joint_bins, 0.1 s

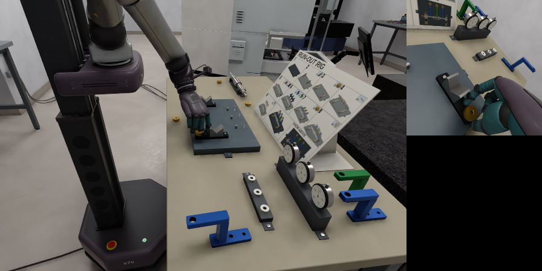R joints 77 53 49 136 52 -60 -41, 321 -248 912, 2 1 -100, 38 -92 0, 5, tips -1 32 125, 32 60 126, 7 43 70, -10 41 63, -22 40 57. Torso joints 770. Base. Camera 197 -904 1331, 17 82 -55, 98 -18 4

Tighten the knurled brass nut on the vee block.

128 128 128 128 128 128 128 0 131 132 127 126 124 126 128 128 128 128 128 128 128 128 128 128 128 128 128
